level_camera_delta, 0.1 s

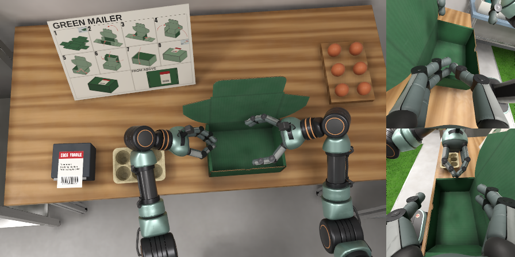R 176 1144 304, -85 53 -8, -10 0 100, 100, tips 0 -59 145, 12 58 147, -12 58 147. L 53 1196 311, 85 53 7, 16 -13 -98, 0, tips 0 6 145, 12 -7 146, -12 -6 147. Base. Camera 1322, 0 96 29, 100 0 0

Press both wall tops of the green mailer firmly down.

R500500500500500500499t500501500i500500500m500501500 L502503500515512486500t500494498i500504498m500504498
